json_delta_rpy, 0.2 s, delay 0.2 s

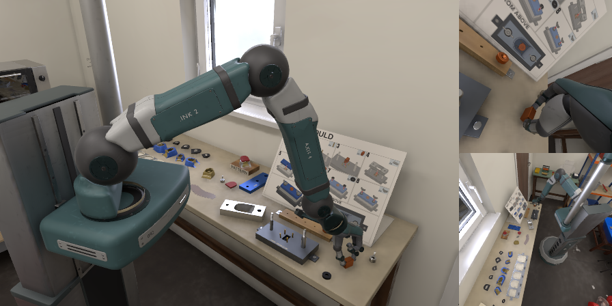R 544 308 26, 14 -13 -98, 69 72 1, 13, tips 15 26 124, 15 65 125, 7 43 71. Base. Camera 479 -449 682, -31 85 -43, 94 34 -2

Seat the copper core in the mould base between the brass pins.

{"arm": {"position": {"x": -0.4, "y": 0.0, "z": 0.2}, "rotation": {"roll": -2.9, "pitch": -2.5, "yaw": 4.8}, "grip": 0.00}}
